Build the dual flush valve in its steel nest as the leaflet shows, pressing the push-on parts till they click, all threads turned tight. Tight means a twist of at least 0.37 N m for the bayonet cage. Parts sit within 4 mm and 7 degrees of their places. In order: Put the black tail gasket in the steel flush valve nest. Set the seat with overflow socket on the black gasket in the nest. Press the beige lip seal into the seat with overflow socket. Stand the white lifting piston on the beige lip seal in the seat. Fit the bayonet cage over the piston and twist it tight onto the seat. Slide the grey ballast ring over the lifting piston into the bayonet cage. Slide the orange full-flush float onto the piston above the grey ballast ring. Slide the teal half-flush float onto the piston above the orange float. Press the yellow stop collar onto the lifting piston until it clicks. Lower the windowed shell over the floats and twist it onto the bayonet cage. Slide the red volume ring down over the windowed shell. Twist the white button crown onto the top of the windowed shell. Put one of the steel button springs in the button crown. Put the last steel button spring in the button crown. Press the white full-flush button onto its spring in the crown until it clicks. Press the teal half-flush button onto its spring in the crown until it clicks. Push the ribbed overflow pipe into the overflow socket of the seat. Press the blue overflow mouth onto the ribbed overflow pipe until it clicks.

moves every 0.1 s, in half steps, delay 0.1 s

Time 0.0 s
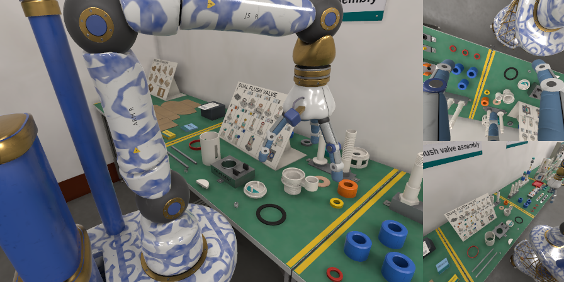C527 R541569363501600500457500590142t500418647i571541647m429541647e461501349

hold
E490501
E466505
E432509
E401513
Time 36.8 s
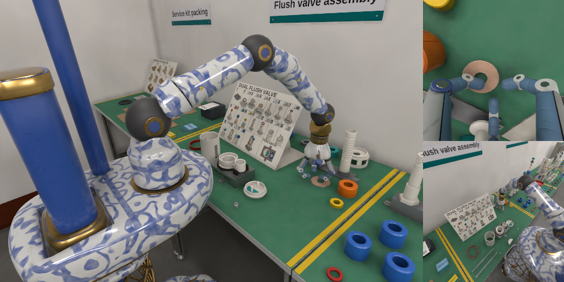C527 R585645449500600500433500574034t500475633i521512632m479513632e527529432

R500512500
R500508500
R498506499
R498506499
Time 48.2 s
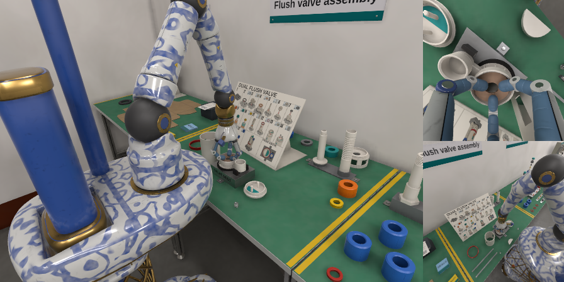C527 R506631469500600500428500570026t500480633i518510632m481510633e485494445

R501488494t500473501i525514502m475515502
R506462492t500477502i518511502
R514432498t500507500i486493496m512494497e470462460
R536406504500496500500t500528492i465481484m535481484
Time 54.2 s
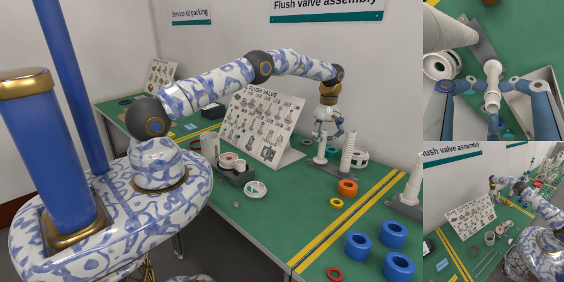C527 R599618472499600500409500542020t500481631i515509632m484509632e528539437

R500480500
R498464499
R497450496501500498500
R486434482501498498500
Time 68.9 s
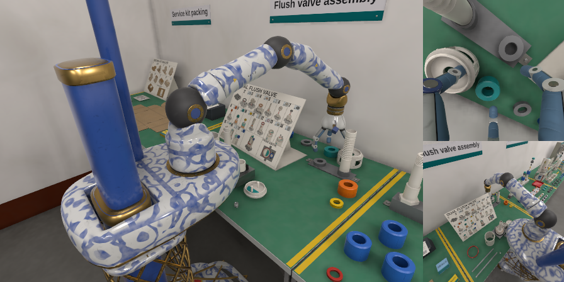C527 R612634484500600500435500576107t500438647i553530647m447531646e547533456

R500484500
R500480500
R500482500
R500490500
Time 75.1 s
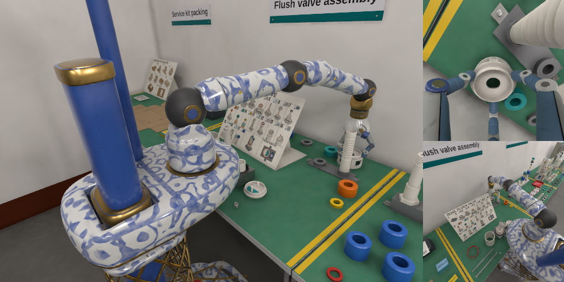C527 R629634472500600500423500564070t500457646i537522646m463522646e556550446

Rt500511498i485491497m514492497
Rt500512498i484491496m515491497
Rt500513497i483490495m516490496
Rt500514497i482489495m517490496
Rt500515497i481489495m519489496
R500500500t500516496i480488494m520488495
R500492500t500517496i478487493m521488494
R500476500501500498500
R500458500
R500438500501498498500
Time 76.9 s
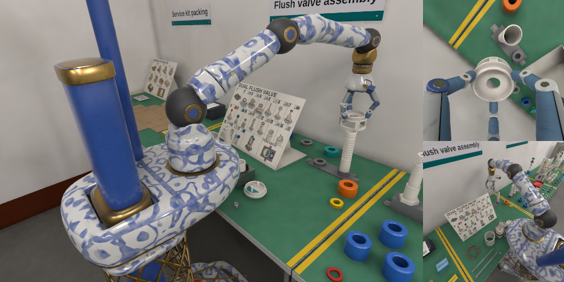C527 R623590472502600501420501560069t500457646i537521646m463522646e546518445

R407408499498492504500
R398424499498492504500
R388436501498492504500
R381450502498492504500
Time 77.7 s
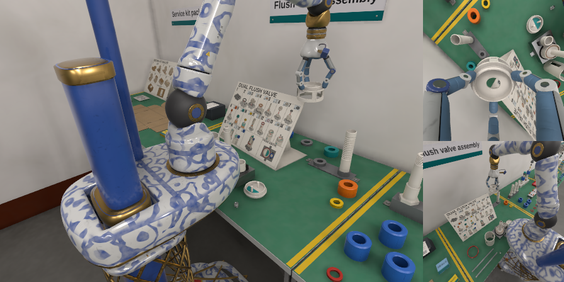C527 R579562472500600500414500551069t500457646i537522646m463522646e509482435

R369494510498492504500
R370500510499494502500
R370506510499494502500
R372512511498494504500
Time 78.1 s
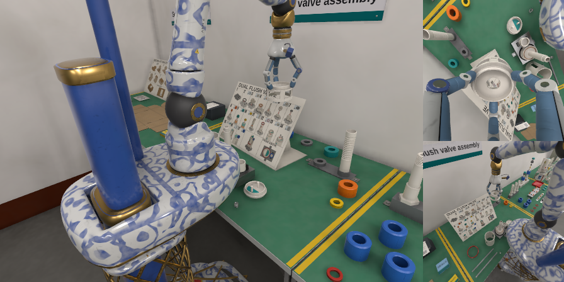C527 R551561474500600500411500546069t500457646i537522646m463522646e491475426

R373520514498494504500
R387528514499496502500
R410534512499496502500
R440534509
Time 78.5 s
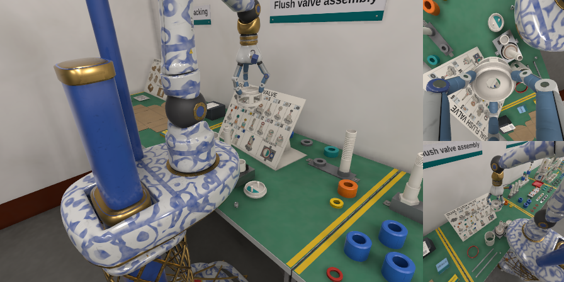C527 R526565476500600499410500543069t500457646i537522646m463522646e480473417

R471530506
R488520501
hold
hold
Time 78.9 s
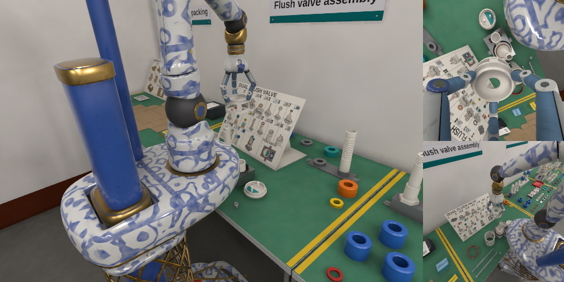C527 R517571478499600499409500542069t500457646i537522646m463522646e479473417

hold
hold
B499500500
B490500499
B476500499
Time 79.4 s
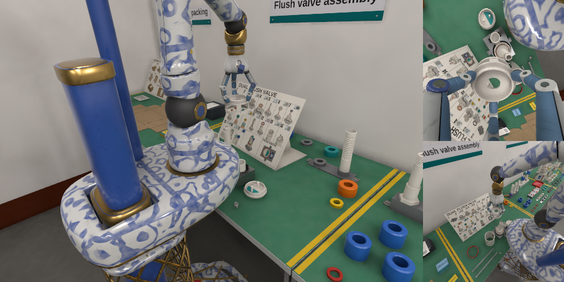C527 R517571477499600499409500542069t500457646i537522646m463522646e479473417

B465500498
B466500498
B477500499
hold
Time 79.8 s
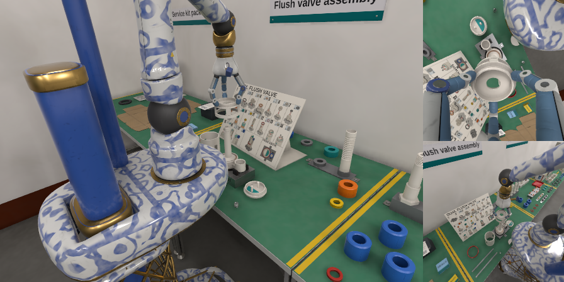C527 R506571469499600499409500542069t500457646i537522646m463522646e469473410

hold
hold
hold
hold
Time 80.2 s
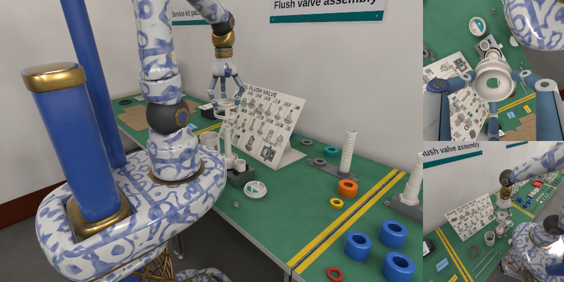C527 R506571469499600499409500542069t500457646i537522646m463522646e468473408

hold
hold
hold
R500508500
R499518502
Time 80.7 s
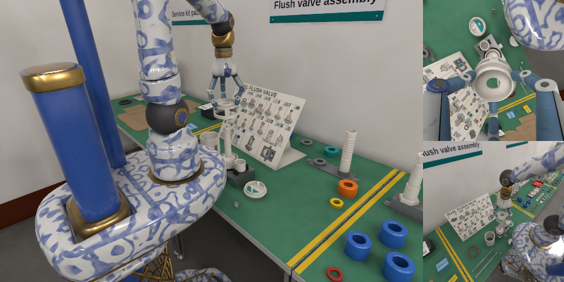C527 R506571469499600499409500542069t500457646i537522646m463522646e468473408

R497530501
R497536501
R498532499
R500520500
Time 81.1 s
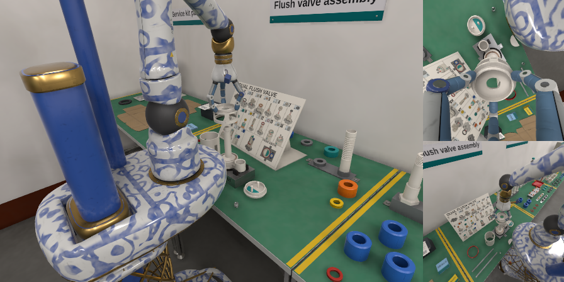C527 R506577469499600499409500542069t500457646i537522646m463522646e470473411

R501510498
R500504500
R500502500
hold
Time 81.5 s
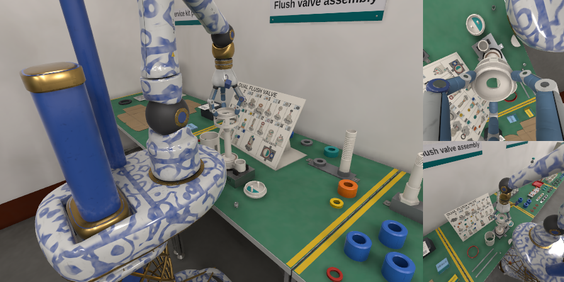C527 R506580469499600499409499542069t500457646i537522646m463522646e471473412

hold
hold
R501506498
R504516497503500499500
R504528497
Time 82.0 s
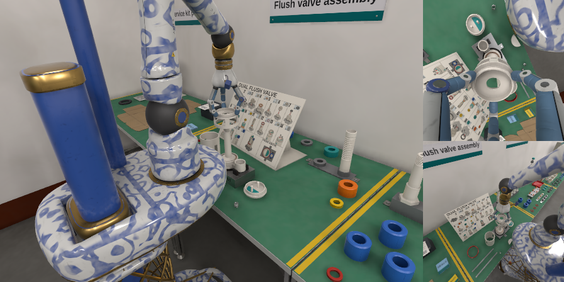C527 R506581469499600499409500542069t500457646i537522646m463522646e471473413

R501538498
R498546499
R498550499
R499544497
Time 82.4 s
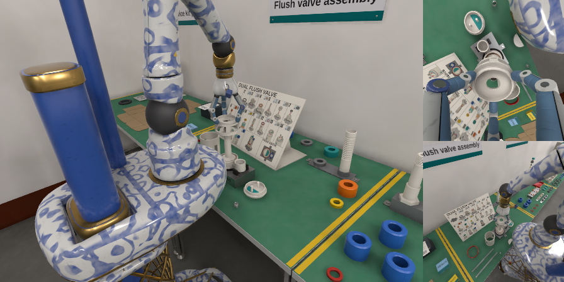C527 R506589469499600500409499542069t500457646i537522646m463522646e474474416

R500532500
R500520500
R500512500
R500506500
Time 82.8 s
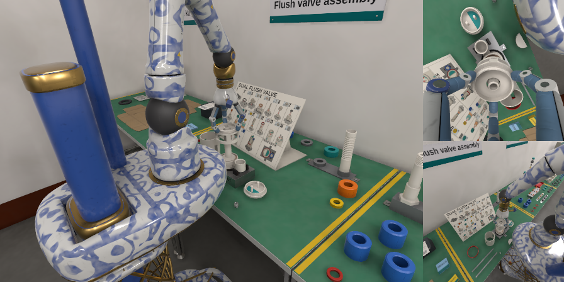C527 R506596469499600500409499542069t500457646i537522646m463522646e478475421

hold
hold
hold
R500510500
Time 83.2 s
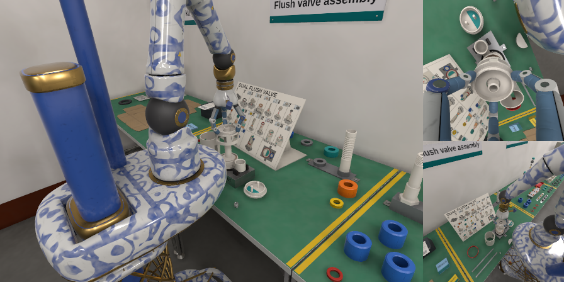C527 R506597469499600500409499542069t500457646i537522646m463522646e478475422

R500522500
R500536500498500499500
R501546498
R501556498
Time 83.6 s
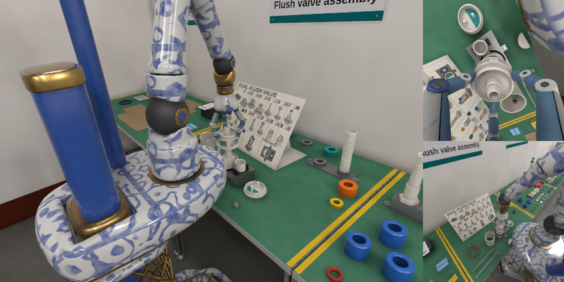C527 R506603469500600500409500542069t500457646i537522646m463522646e481477425

R500558500
R500550500
R500536500
R499522497
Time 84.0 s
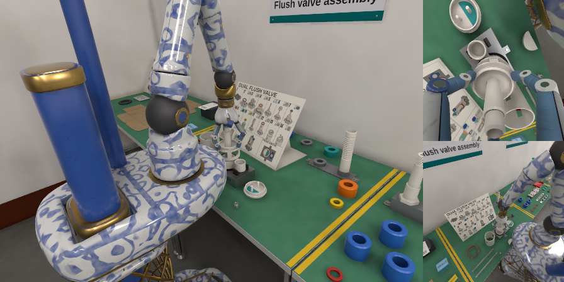C527 R507614469500600499409500542069t500457646i537522646m463522646e487481434

R499514497
R500510500
R500506500
R500502500
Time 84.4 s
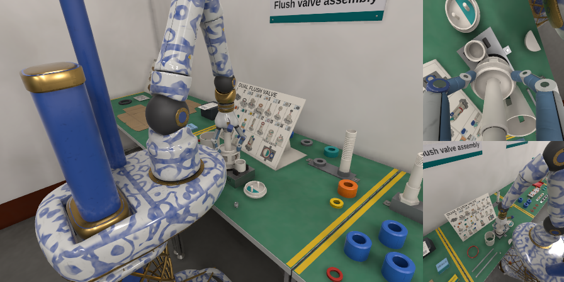C527 R506618469500600500409500542069t500458646i537522646m463522646e489483437

hold
hold
R500502500498502499500t500528491i465480484m535480485
R500502500498510499500t500541482i451472469m549472470
R500502500498524499500t500543481i450472467m550471469
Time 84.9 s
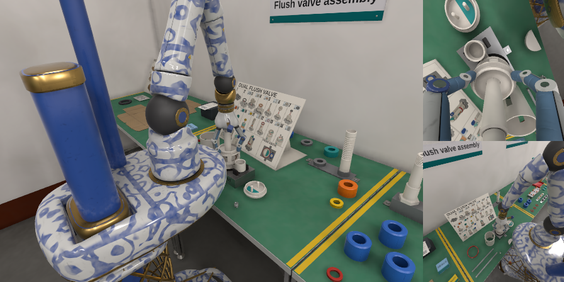C527 R506618469500600500410500543069t500458646i537521646m463522646e489483437

R501504498498542499500i449472466m550471468
R501504498498562499500
R500502500498576499500t500541481m550470467
R500502500496584498500
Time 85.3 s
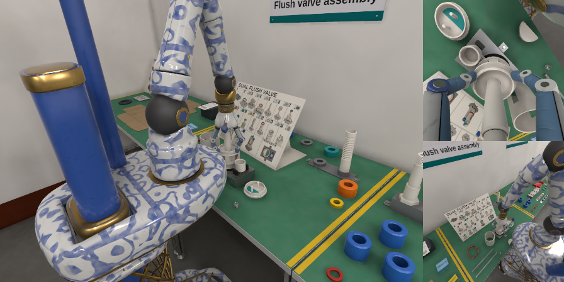C527 R506618469499600500425499566069t500459646i537521646m463523646e488483438

R501502498496586498500
R501504498496586498500
R501504498496586498500
R501502498496576498500
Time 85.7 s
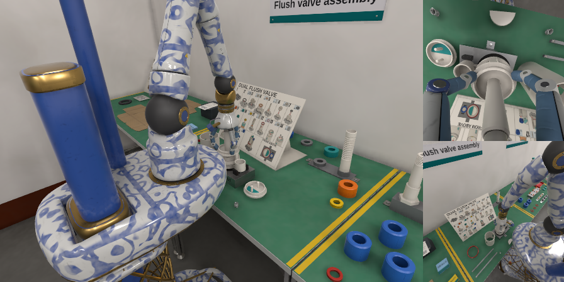C527 R506618469499600501477499597069t500459646i537522646m463523646e485483440

R501502498496558498500i448472466m549469468
R503504499496542500500
R503504499496530500500
R501504498496524498500
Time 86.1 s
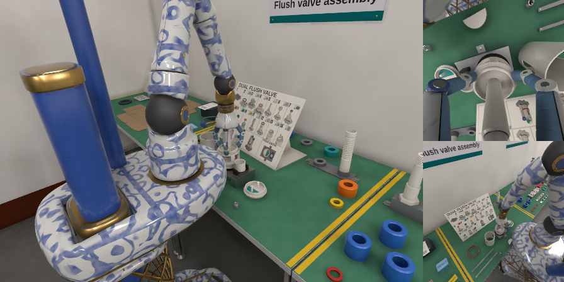C527 R506618469499600501521499598069t500459646i537522646m464523646e483483442

R501504498496522498500
R501504498496522500500
R503506499496522500500t500540482i448474466m549468467
R501506498497518501500
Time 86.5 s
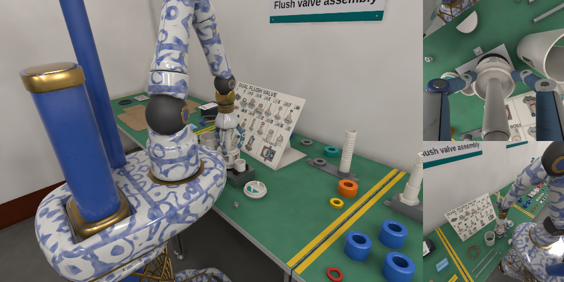C527 R506618469499600501536499593069t500460646i538522647m464524646e482483443

R501504498497512501500
R501504498496510500500
R501504498496510498500
R501504498496510498500
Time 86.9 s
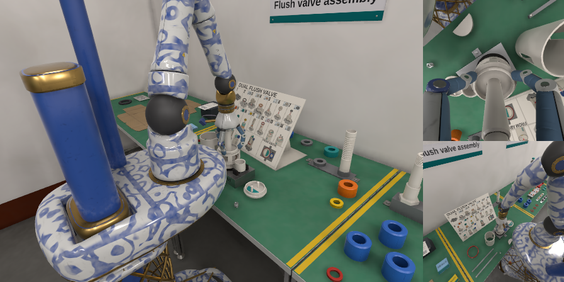C527 R506618469499600501544499590069t500460646i538522646m464523646e481483443

R501504498496508500500
R501506498497508501500
R502504496497510501500i447475466m548467467
R501504498496510500500
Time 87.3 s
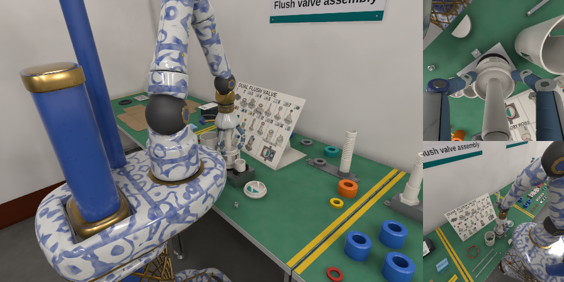C527 R506618469500600501547499588069t500460645i538521646m464524646e481483443

R500500500500500500500
hold
Ri446475465m548466467
hold
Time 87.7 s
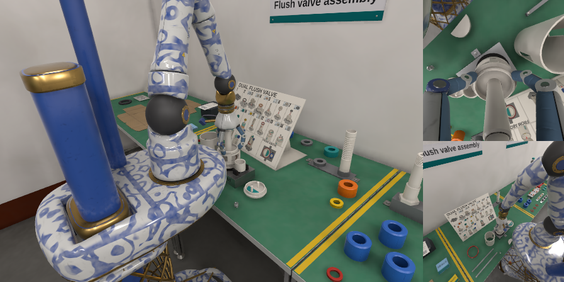C527 R506618469500600502547498588068t500460645i537522647m464524646e481483442

hold
Rt500534487i451477472m544471474
Rt500515496i477490493m520485494
Rt500499500i501500500m499500500
Rt500499500i501501500
Rt500498500i502501500m498501500
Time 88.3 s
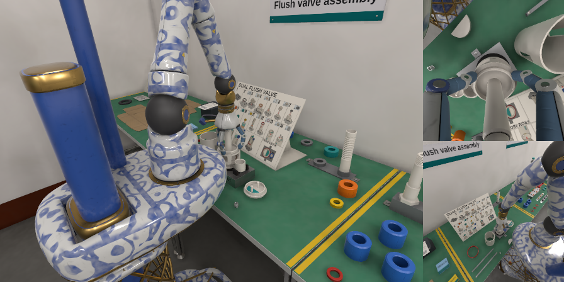C527 R506618469500600502547499588069t500459645i538522647m464524646e481483443

Rt500499500i501501500m498501500
Rt500497500i503502500m496502500
hold
Rt500498500i502501500m498501500
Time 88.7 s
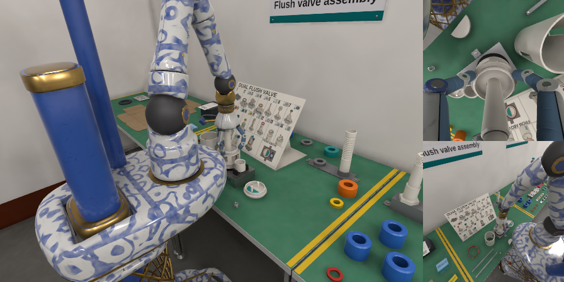C527 R506618469500600501548499588075t500456646i540523647m461526646e481483443

hold
Rt500498500m500498500
Rt500498501
R500498500m499498500
hold
R500496500
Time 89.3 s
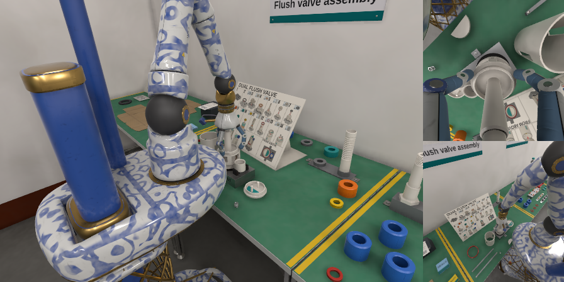C527 R506618469500600501548499587080t500452646i542524647m458525646e481483443

R500492500
R500488500
R500486500
R500486500
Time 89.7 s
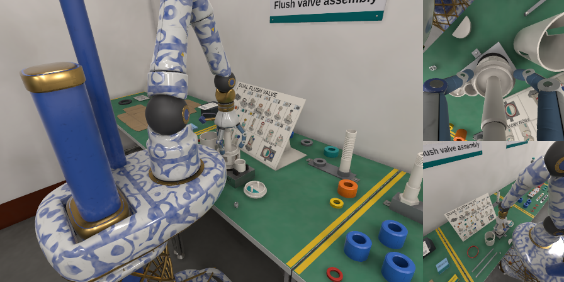C527 R506616469500600501549499587080t500452646i542524647m458524646e480482442

R500490500
R500492500
hold
hold
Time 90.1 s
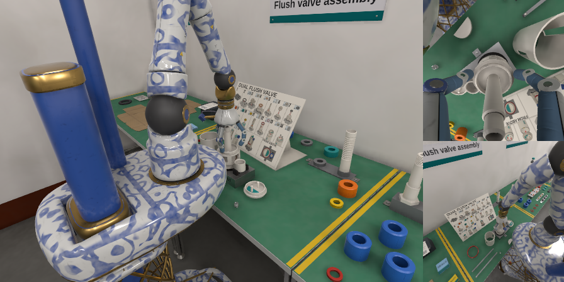C527 R506614469500600501549499587080t500452646i542524647m458524646e479481440

hold
R500496500t500504500i496498500m504498500
R500492500t500505500i496497500m504497500
R500482500t500505500i496497500m504497500
R502468501t500505499i493496499m507496499
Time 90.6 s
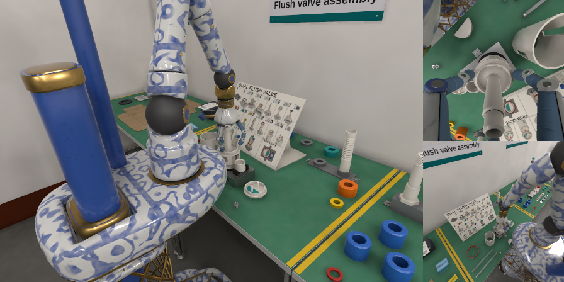C527 R506613469500600501548499587075t500455647i539523647m461523646e478481439

R502444501t500518496i478487494m522487494
R504422502t500500501i499500500m500500501
R516402508t500496501i505503501m495503501
R538394518
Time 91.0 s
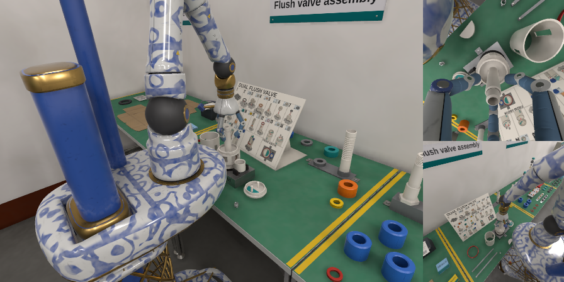C527 R507602469500600502548499588046t500467645i526515644m474515644e475477429

R574416531500504500500t500496500
R602450542498508499500
R600488541497506501500
R580514532500504500500
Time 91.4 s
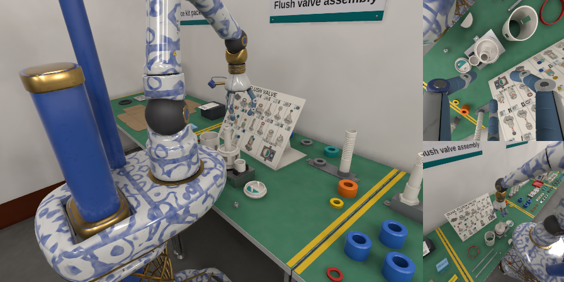C527 R520585475500600501551499586068t500458646i536521646m464521646e475476426

R551524518
R527522509501502498500
R510512503
R504504502
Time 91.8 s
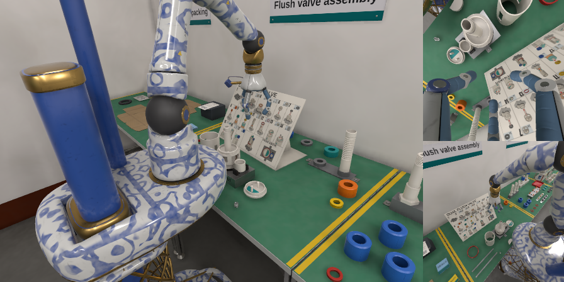C527 R532588479499600501553500585069t500458646i536521646m463521646e481480436

hold
hold
hold
B506503500
B517509500
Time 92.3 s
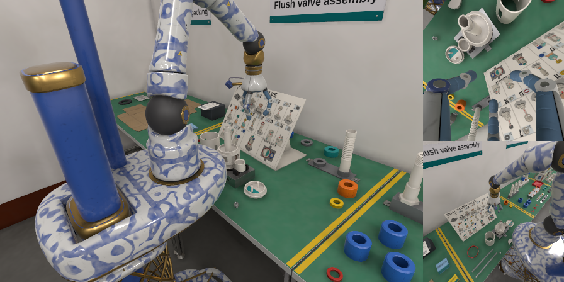C527 R533589480500600501553499585069t500458646i536521646m463521646e482480436

B527514500
B530517500
B528516500
B521512499
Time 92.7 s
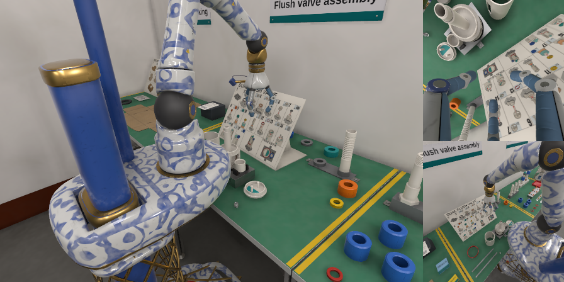C527 R537589489500600501553499585069t500458646i536521646m463521646e486480446

B511505500
hold
hold
hold
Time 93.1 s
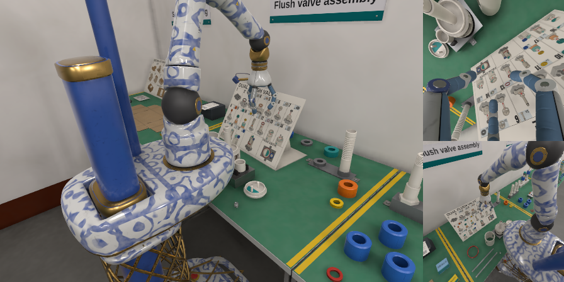C527 R540589495500600501553499585069t500458646i536521646m463521646e489480452

hold
hold
hold
R500484500
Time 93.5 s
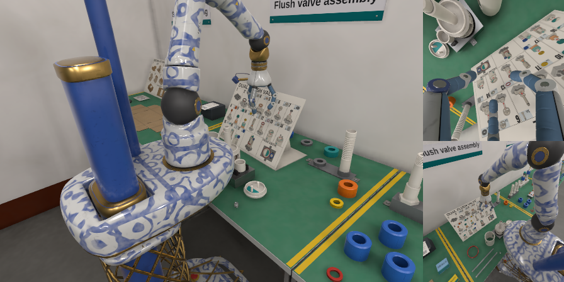C527 R540589495500600501553499585069t500458646i536521646m463521646e489480452

R502466501
R514444502
R533432505500502500500
R565430511
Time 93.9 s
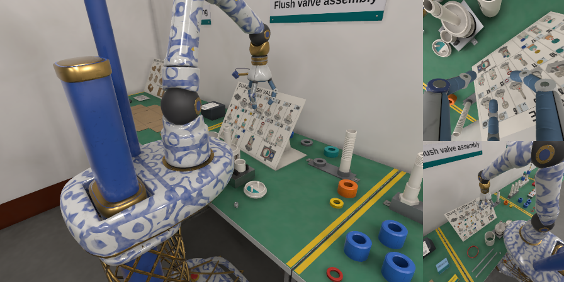C527 R541582495500600501553499585069t500457646i536521646m463521646e488479449

R594438516500504500500
R613452523
R619470528500504500500
R620492536500504500500
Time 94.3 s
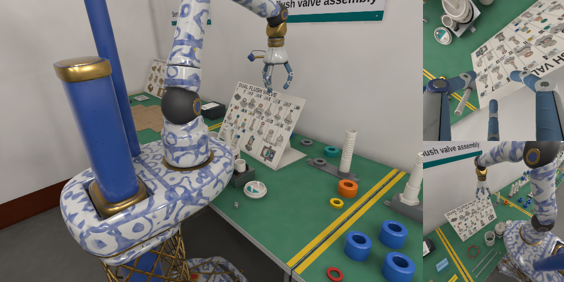C527 R559569498500600501555499584069t500457646i536521646m463521646e495483454

R621512540500504500500
R611538542501504498500
R598562545501504498500
R580584545501504498500
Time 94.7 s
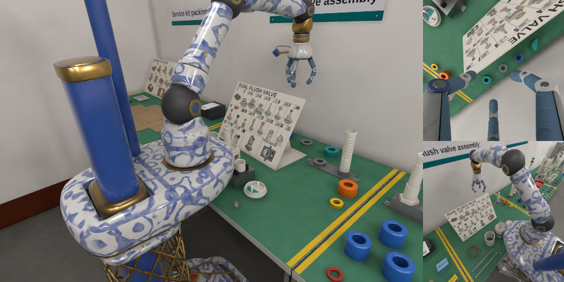C527 R583570506499600500557500582069t500457646i536521646m463521646e514498466

R564602542501504498500
R548616534501506498500
R534622527
R523626522502504496500
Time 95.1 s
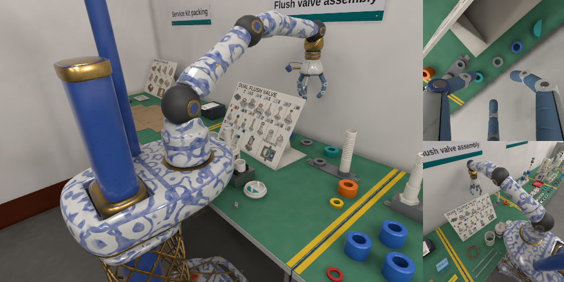C527 R597589515499600499560501580069t500457646i536521646m463521646e529520473

R514626518504504497500e514570522
R507628512e511568519
R505626509501502498500
R503608504501502498500
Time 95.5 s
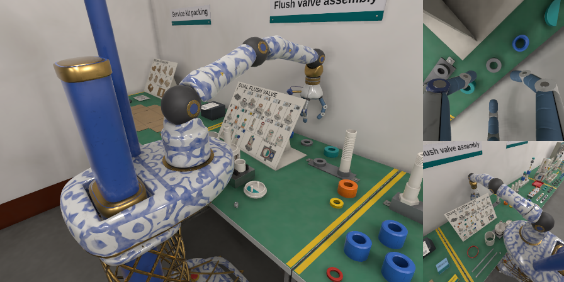C527 R600616519500600500562500578069t500457646i536521646m463521646e533536477

R500586500
R500558500
R500538500500500500500
R500520500
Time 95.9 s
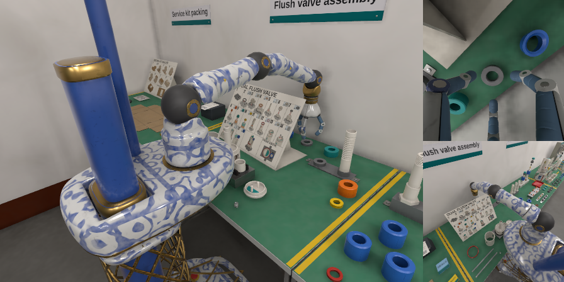C527 R601634520500600500563500578069t500457646i536521646m463521646e535547478

R500508500
R500502500
hold
hold
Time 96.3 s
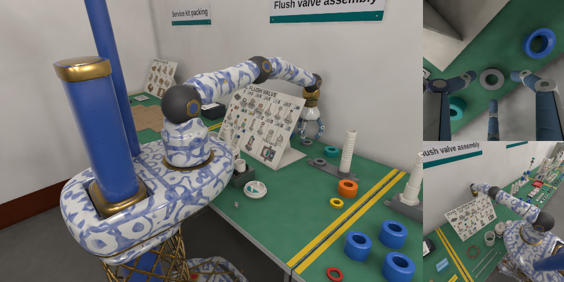C527 R601637520500600500563500578069t500457646i536521646m463521646e536550478

hold
R502504496
R503512495
R503522495499500502500
R501528498
